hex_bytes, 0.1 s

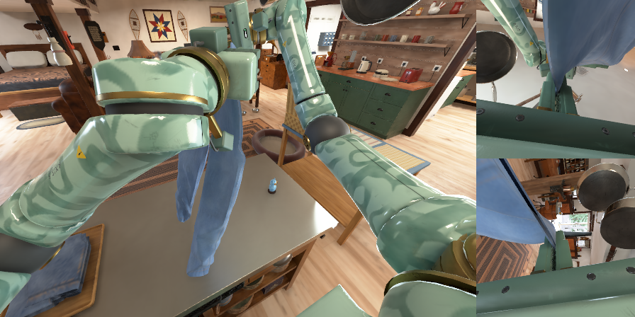R -89 32 500, -97 23 -9, -22 -97 -11, 4. L -5 37 332, 28 -9 96, -96 -1 28, 4. Base. Head -26 37. Camera 1621, 0 61 80, 100 0 0

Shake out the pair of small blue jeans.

80D7FE82C800800800FFF80E8237DD800800800FF2800800800800800
